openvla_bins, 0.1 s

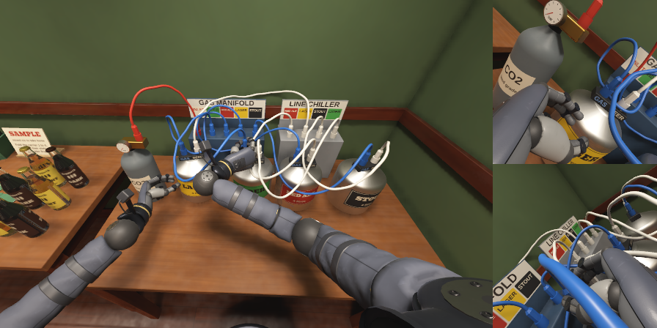R -6 -77 661, 3 -54 84, 99 -11 -11, 11, tips 17 34 124, 24 61 125, 5 59 124, -10 43 56, -22 42 51. L -254 64 642, 66 -27 70, 73 45 -51, 23, tips 15 -28 124, 24 -66 125, 6 -66 126, -10 -40 66, -21 -39 60. Base. Camera 682, 0 -74 -68

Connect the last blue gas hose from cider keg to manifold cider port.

128 129 129 122 128 129 0 128 128 128 128 128 128 128 128 128 128 128 128 128 128 128 128 128 128 128 128 128 61 128 128 128 128 128 128 128 128 128 128 128 128 128 128 128 128 128 128
